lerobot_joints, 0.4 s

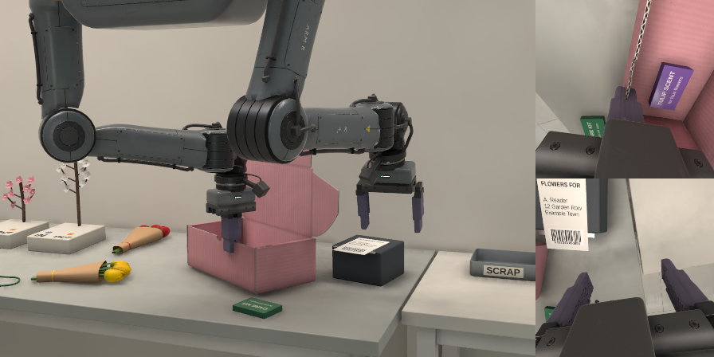R joints -27 -9 15 120 -14 -80 -4, 305 -289 154, 20 0 -98, 1 -100 0, 94. L joints -7 4 -47 94 50 -88 56, 280 48 89, -4 2 -100, 86 -51 -4, 3. Torso joints 700. Base. Camera -1055 -613 486, 91 39 -17, 39 -92 -3
{"right_j1.pos": -27.2, "right_j2.pos": -9.2, "right_j3.pos": 15.0, "right_j4.pos": 120.0, "right_j5.pos": -14.1, "right_j6.pos": -79.9, "right_j7.pos": -3.7, "right_grip.pos": 100, "left_j1.pos": -6.9, "left_j2.pos": 4.0, "left_j3.pos": -47.1, "left_j4.pos": 93.9, "left_j5.pos": 50.3, "left_j6.pos": -87.9, "left_j7.pos": 56.2, "left_grip.pos": 3, "t1.pos": 699.8, "forward.pos": 0.0, "left.pos": 0.0, "turn_left.pos": 0.0}

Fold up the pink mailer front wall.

{"right_j1.pos": -27.2, "right_j2.pos": -9.3, "right_j3.pos": 15.0, "right_j4.pos": 120.0, "right_j5.pos": -14.2, "right_j6.pos": -79.9, "right_j7.pos": -3.8, "right_grip.pos": 100, "left_j1.pos": -5.4, "left_j2.pos": 0.2, "left_j3.pos": -49.0, "left_j4.pos": 90.2, "left_j5.pos": 58.5, "left_j6.pos": -87.1, "left_j7.pos": 66.5, "left_grip.pos": 4, "t1.pos": 699.8, "forward.pos": 0.0, "left.pos": 0.0, "turn_left.pos": 0.0}
